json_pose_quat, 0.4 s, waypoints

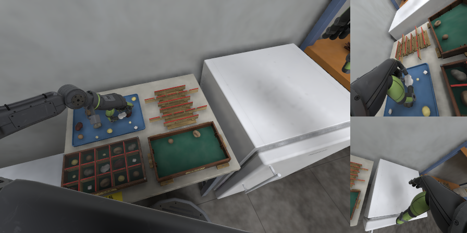R 471 -259 443, 0 0 -100, 100 0 0, 96, tips 15 -12 123, 21 106 124, 4 106 125, -13 107 122, -28 104 102. L 436 311 67, 2 -2 -100, -76 66 -3, 20, tips 17 -22 107, 17 -70 108, 6 -44 67, -10 -41 60, -22 -40 54. Base. Head 12 56. Camera 92 15 659, 54 11 -83, 20 -98 0
{"right": {"position": [0.471, -0.259, 0.443], "rotation": [0.001, -0.707, -0.707, 0.001], "gripper": 0.096, "thumb": [0.015, -0.012, 0.123], "index": [0.021, 0.106, 0.124], "middle": [0.004, 0.106, 0.125], "ring": [-0.013, 0.107, 0.122], "little": [-0.028, 0.104, 0.102]}, "left": {"position": [0.436, 0.311, 0.067], "rotation": [0.007, -0.415, 0.910, -0.013], "gripper": 0.020, "thumb": [0.017, -0.022, 0.107], "index": [0.017, -0.070, 0.108], "middle": [0.006, -0.044, 0.067], "ring": [-0.010, -0.041, 0.060], "little": [-0.022, -0.040, 0.054]}, "base": [0.000, 0.000, 0.000], "head": [0.204, 0.980]}

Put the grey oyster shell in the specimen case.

{"right": {"rotation": [0.001, -0.707, -0.707, 0.000]}, "left": {"position": [0.403, 0.169, 0.068], "rotation": [0.004, -0.391, 0.920, -0.014], "gripper": 0.017, "thumb": [0.016, -0.023, 0.106], "index": [0.017, -0.066, 0.107], "ring": [-0.010, -0.042, 0.059], "little": [-0.021, -0.040, 0.054]}}
